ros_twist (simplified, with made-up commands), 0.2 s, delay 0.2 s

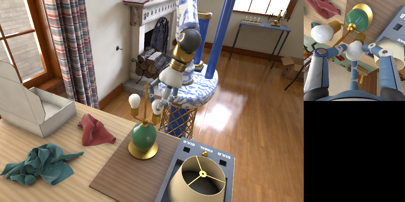R 497 25 291, 29 -24 -93, 21 96 -18, 43, tips 0 -30 146, 25 15 146, -26 14 146. Base. Camera 1039 202 704, -76 -29 -58, -40 91 7

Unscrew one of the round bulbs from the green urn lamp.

twist: {linear: {x: 0.008, y: 0.000, z: 0.003}, angular: {x: 0.01, y: 0.04, z: -2.11}}
gripper: {position: 0.047}
thumb: {thumb_x: 0.000, thumb_y: 0.000, thumb_z: 0.000}
index: {index_x: 0.006, index_y: 0.003, index_z: 0.001}
middle: {middle_x: 0.000, middle_y: 0.000, middle_z: 0.000}
cmd_vel: {linear: {x: 0.000, y: 0.000}, angular: {z: 0.00}}
